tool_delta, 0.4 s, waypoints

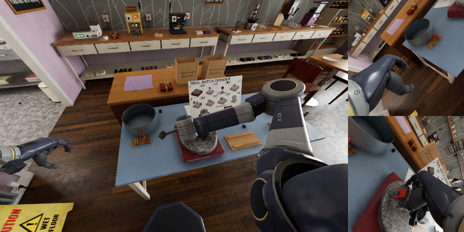R 57 523 381, 24 96 13, -22 -8 97, 27, tips 16 18 124, 15 76 125, 7 44 67, -10 41 58, -22 40 54. L -449 451 195, 0 100 0, -14 0 -99, 49, tips 15 -15 125, 24 -79 125, 6 -79 125, -10 -40 66, -21 -39 60. Base. Camera 689, 0 73 68, 100 0 0

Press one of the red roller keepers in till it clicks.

R498501494503502501501t499499500i500501500m500499507r500499505l500500504 L500500500500500500501t500500500i500500500m500500500r500500500l500500500 B500500500
